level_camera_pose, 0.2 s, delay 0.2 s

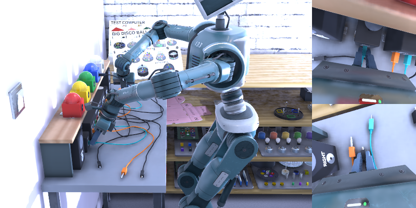R -176 764 2014, 1 86 51, 100 0 -1, 12. L -259 741 1394, -50 87 1, 3 0 100, 12. Base. Camera 780, -1 39 92, 100 1 0
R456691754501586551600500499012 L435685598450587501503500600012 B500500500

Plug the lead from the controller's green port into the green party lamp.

R456692754501586551600499499000 L434685598449586501503500600000
